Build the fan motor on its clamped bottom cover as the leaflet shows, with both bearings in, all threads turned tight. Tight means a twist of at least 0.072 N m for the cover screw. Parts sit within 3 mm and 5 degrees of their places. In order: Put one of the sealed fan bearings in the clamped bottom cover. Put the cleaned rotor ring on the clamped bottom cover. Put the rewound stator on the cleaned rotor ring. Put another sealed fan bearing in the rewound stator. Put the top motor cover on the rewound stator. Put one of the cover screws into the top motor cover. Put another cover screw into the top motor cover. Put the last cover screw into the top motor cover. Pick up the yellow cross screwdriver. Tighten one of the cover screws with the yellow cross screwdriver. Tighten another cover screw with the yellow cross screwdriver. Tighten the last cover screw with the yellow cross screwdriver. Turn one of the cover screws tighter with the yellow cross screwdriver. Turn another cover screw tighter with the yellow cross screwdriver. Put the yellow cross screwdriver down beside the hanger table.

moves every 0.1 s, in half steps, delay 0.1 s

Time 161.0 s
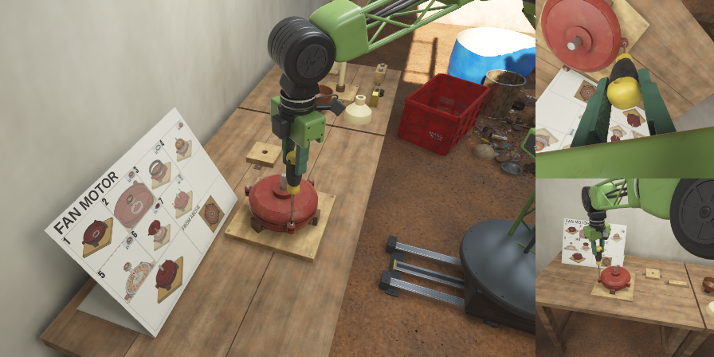C541 R514626398500600500553500415032e621539435

R500494500500436500500
R500500500500420500500
R500500500500418500500
R500498500500418500500
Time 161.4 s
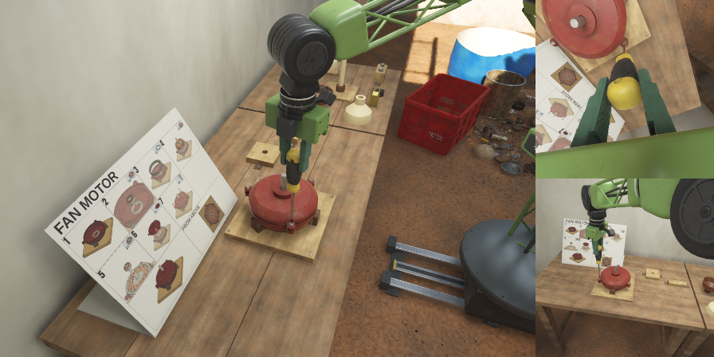C541 R514625398500600500589500454032e621539435

R500500498500418500500
R500500500500418500500
R500500500500418500500
R500500500500418500500
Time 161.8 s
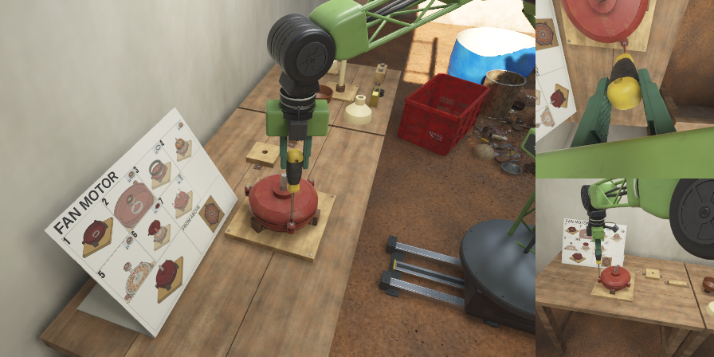C541 R514625397500600500600500506032e621539435

R500500500500418500500
R500498500500420500500
R500498500500420500500
R500500500500418500500
